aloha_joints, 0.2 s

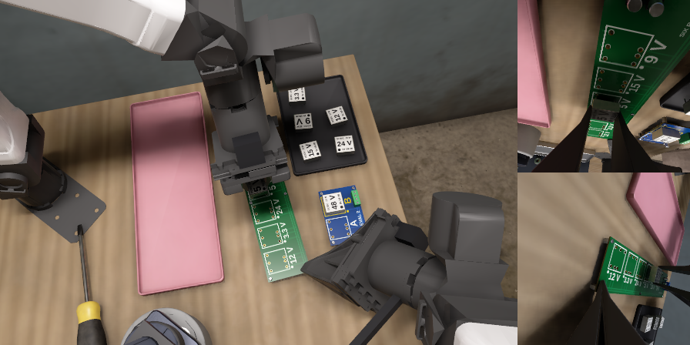R joints 29 -15 162 0 49 42, 176 -80 18, 4 78 -62, -3 63 78, 0. L joints 47 9 116 51 60 -82, 233 42 31, -33 -38 -86, 76 -65 0, 24. Camera 76 -133 562, 29 30 -91, 58 -81 -9
[0.828, 0.158, 2.024, 0.893, 1.047, -1.435, 0.32, 0.513, -0.268, 2.826, -0.006, 0.849, 0.726, 0.00]

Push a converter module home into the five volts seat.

[0.828, 0.159, 2.030, 0.884, 1.047, -1.435, 0.18, 0.513, -0.268, 2.826, -0.006, 0.849, 0.726, 0.00]
